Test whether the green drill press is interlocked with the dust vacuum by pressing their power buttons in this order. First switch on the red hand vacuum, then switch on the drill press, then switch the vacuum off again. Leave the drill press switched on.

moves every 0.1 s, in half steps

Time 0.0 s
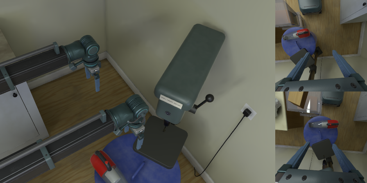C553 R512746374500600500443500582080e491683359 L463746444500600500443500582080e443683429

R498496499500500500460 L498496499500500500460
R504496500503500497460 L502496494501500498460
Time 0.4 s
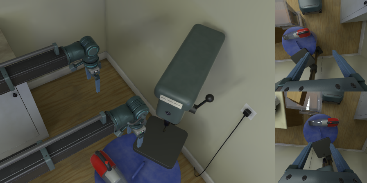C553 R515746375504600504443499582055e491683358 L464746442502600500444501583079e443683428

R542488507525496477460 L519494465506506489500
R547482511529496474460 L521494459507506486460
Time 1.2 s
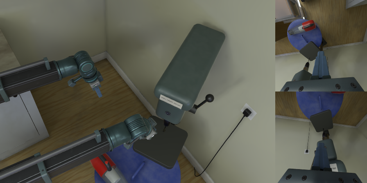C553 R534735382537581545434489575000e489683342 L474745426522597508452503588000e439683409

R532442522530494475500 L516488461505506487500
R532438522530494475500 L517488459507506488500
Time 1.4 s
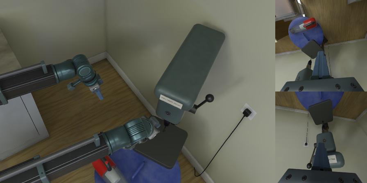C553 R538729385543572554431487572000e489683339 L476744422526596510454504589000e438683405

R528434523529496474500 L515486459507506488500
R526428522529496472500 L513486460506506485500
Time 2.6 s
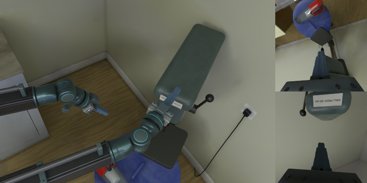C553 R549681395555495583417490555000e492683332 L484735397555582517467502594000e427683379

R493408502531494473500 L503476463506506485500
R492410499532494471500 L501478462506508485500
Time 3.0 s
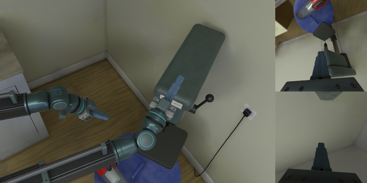C553 R548664394549467581414495550000e495684332 L485731389563575518471501596000e422684371

R481412487531494473500 L499474461505506487500
R481426487526494475500 L497476467504506489500
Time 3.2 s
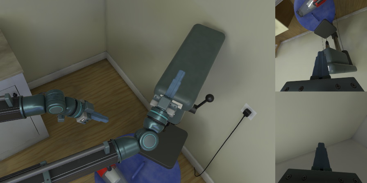C553 R547655393544455578412497548000e496683333 L485729385567572518474501596000e419683368

R483444489520496480500 L497482473503504491500
R488466493513496488500 L497488486502502494500
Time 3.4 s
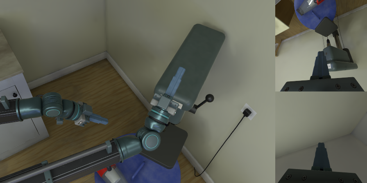C553 R546651392540447575412500547000e498683333 L485727382569570518475500597000e417683365

R492482497
L498496499
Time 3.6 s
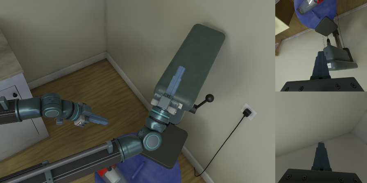C553 R546650391539446575411500546000e498683334 L485727382570569518475500597000e417683365

hold
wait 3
L496496500
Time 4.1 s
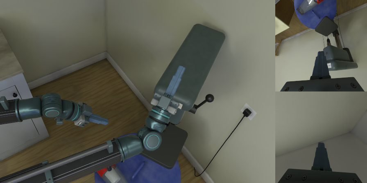C553 R546650392539446575411500546000e499683334 L485727382570569518475500597000e417683365

L494496500
hold
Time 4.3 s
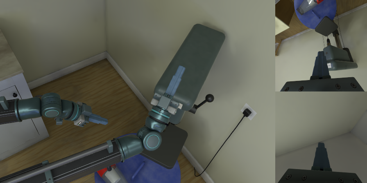C553 R546650392539446575411500546000e499683334 L484727382570569518475500597000e417683365

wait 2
R496498500 L498498499
R496502500e499508502 L498504499e500508500
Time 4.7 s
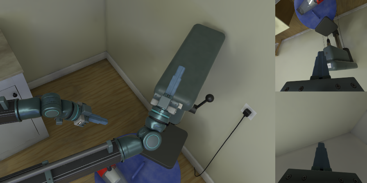C553 R545650392539446575411500546000e498683334 L484727382570570518475500597000e417683365

R496510499e499516502 L498510499e500516500
R496518499e500524500 L498518499e500524500
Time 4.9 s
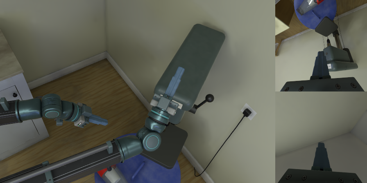C553 R545652392539446575411500546000e498685334 L484729382570569518475500597000e417685365

R496524499e500530500 L496524499e500530500
R498530499e501536503 L496532499e500536500
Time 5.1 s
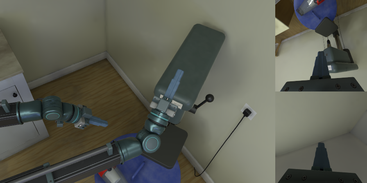C553 R545655392539446575411500546000e498688334 L484732382570569518475500597000e417688365

R498538499e500540500 L498538499e502540501
R496544499e500544500 L498544499e504544501
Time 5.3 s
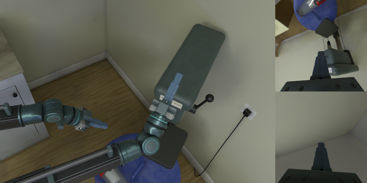C553 R546660392539446575411500546000e499692334 L484737382570569518475500597000e417692365

R496548499e496544499 L497548501e504544501
R496552499e498546499 L496552500e506546502
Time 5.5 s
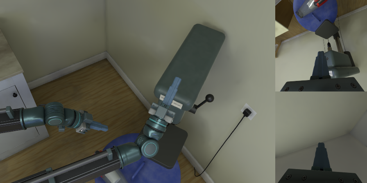C553 R545665391539447575411500546000e498697333 L484742382569570518475500597000e417697365

R497552501e498544499 L498552499501500498500e506544502
R497550501e500544500 L498550499e504544501
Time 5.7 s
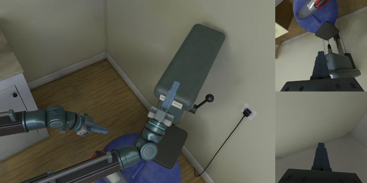C553 R545671392539447576411500546000e498702333 L484748382569571518475500597000e417702365

R496546499e499544502 L498548499e502544501
R496546499e498544499 L496548499e502544501
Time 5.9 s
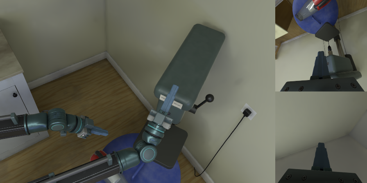C553 R545676392539447575411500546000e498707333 L484753382569571518475500597000e417707365

R496546499e500544500 L496548499e502544501
R498546499e499544502 L498548499e502544501
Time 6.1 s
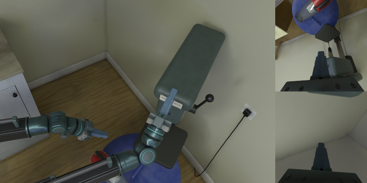C553 R545681392539447576411500546000e498712333 L484758382569571518475500597000e417712365

R498546499e499544502 L497548501e501544503
R497546501e499544502 L497546501e501544503
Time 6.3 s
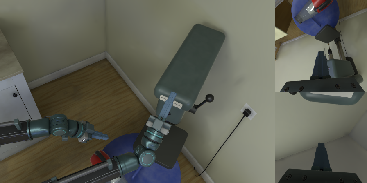C553 R546686392539447575411500546000e498717333 L484763382569571518475500597000e417717365

R496546500e499546502 L498548499e502546501
R496548499e498546499 L498550499e502546501
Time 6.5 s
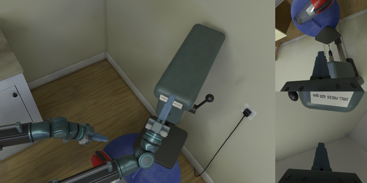C553 R545691392539447575411500546000e498722333 L484768382569570518475500597000e417722365

R496548499e498544499 L498550499e502544501
R496548499e500546500 L496550499e502546501
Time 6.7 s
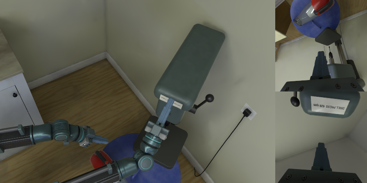C553 R545696392539447576411500546000e498727333 L484773382568571518475500597000e417727365

R497546501e499546502 L498546499e500546500
R498546499e499544502 L498546499e500544500
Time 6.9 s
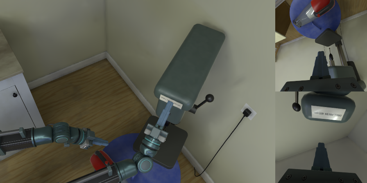C553 R545701392539447576411500546000e498732333 L484777382569570518475500597000e417732365

R498546499e500544500 L498548499e502544501
R496546499e498544499 L496550499e502544501
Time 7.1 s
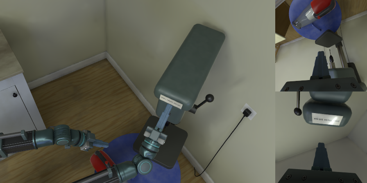C553 R545706392539447576411500546000e498737333 L484782382569571518475500597000e417737365

R496548499e498546499 L498550499e502546501
R496548500e500546500 L497548501e501546503
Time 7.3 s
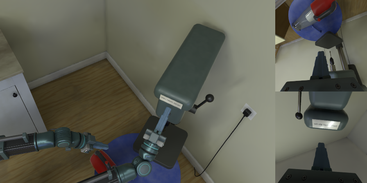C553 R545711391539447576411500546000e498742333 L484788382569571518475500597000e417742365

R498546499e499544502 L497546501e501544503
R498544499e499544502 L498546499e500544500
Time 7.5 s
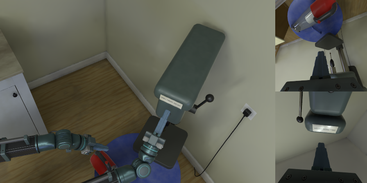C553 R545716392539447575411500546000e498747333 L484792382569570518475500597000e417747365

R498546499e500544500 L498548499e502544501
R497546501e499544502 L498548499e502544501
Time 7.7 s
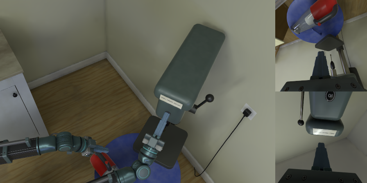C553 R545721392539447575411500546000e498752333 L484798382569570518475500597000e417752365

R496546500e499546502 L498548499e502546501
R496544499e500544500 L498546499e502544501
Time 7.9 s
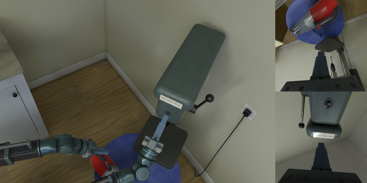C553 R545726392539447575411500546000e498757333 L484802382569570518475500597000e417757365

R496548499e500546500 L498548499e502546501
R498546499e500544500 L498548499e502544501
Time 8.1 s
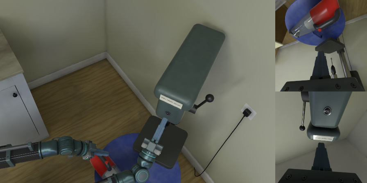C553 R545731392539447575411500546000e498762333 L484807382569570518475500597000e417762365

R498546499e500544500 L498548499e502544501
R498546499e500544500 L497548501e502544501
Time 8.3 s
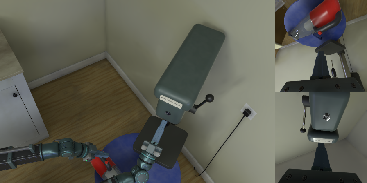C553 R545736392539447575411500546000e498767333 L484812382569570518475500597000e417767365

R498546499e500546500 L496546500e499546502
R498540499e501544503 L498542499e497544501
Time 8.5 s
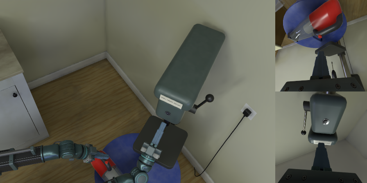C553 R545740391539447575411500546000e498772333 L484817382569570518475500597000e417772365

R496534500e502544505 L498536499e496544499
R496524500e500534504 L498526499e498534499
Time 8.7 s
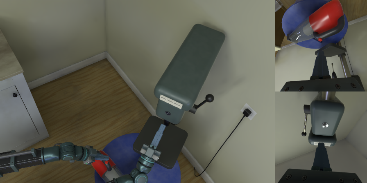C553 R545744392539446575411500546000e498777334 L484821382570569518475500597000e417777365

R498516499e501522503 L498516499e498522499
R498508499e500512500 L498508499e500512500
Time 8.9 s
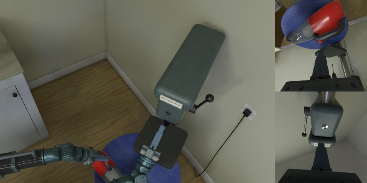C553 R545746392539446575411500546000e498779334 L484823382570569518475500597000e417779365

hold
hold
hold
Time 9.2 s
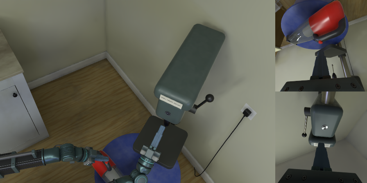C553 R545746392539446575411500546000e498780334 L484823382570569518475500597000e417780365

L496506500500502506500
L495516502498502512500
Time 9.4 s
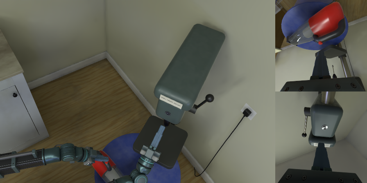C553 R545746392539446575411500546000e498780334 L484825382568571517476499597000e417780365

L497524501496500518500
L497528501494500521500
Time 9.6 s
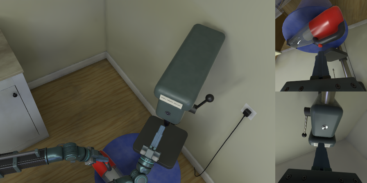C553 R545746392539446575411500546000e498780334 L484828383563576516476500597000e420780366

L498526499494500521500
L497522501496500518500
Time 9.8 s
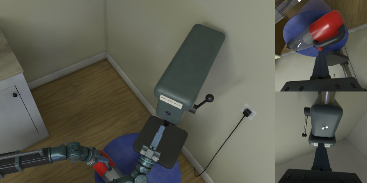C553 R545746392539446575411500546000e498780334 L484831383557581514476500597000e423780367

L498516499497500514500
L498512499498500512500
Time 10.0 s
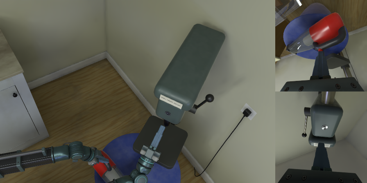C553 R545746392539446575411500546000e498780334 L484832383553584514476500597000e426780368

L498508499497500509500
L496508499497500508500
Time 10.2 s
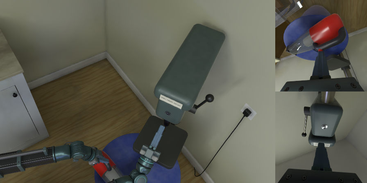C553 R545746391539446575411500546000e498780334 L484833383551585513476500597000e428780368

hold
hold
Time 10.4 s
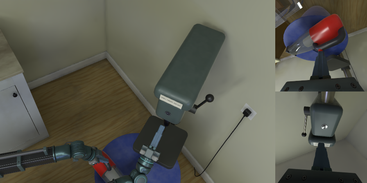C553 R545746392539446575411500546000e499780334 L484833383551585513476499597000e428780368

R502504507 L500498496500500496500
R505508517497502501500 L501488496502500490500
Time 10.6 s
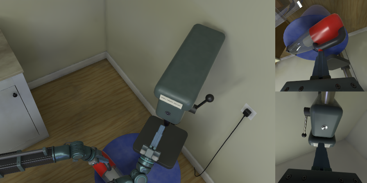C553 R546747393539446575411500546000e499780334 L484833383553584513476500597000e427780368

R505508532495502502500 L501478498504500484500
R508506543495500502500 L498468499505500481500
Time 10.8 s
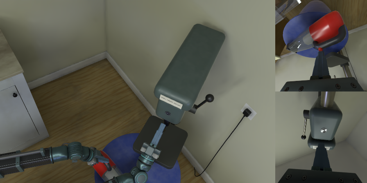C553 R546748396540448576412500547000e499780336 L484830383558580515476499597000e425780367

R517506559495500502500 L496464499504500478500
R525504565495500502500 L496464499504500478500
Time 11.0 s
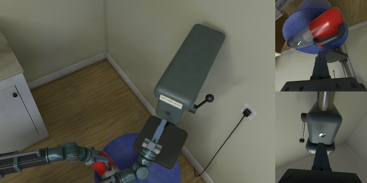C553 R549749403540450577412500547000e501780341 L484827383564575516476500597000e421780366

R521502553 L497470501504500482500
R514498531 L498476499505500487500
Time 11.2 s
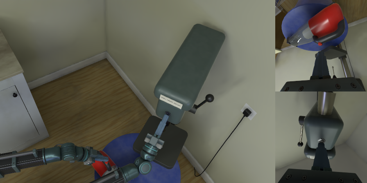C553 R551750408540451577411500547000e504780347 L484824383568571517476500597000e417780365

R506496517 L498484499503500492500
R505496515
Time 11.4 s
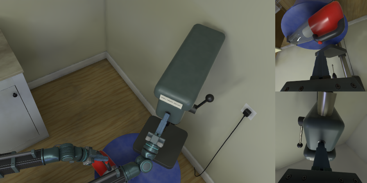C553 R552749410540451577411500547000e505780349 L484823383570569518476500597000e416780365

R504496512
R504496512 L498498499
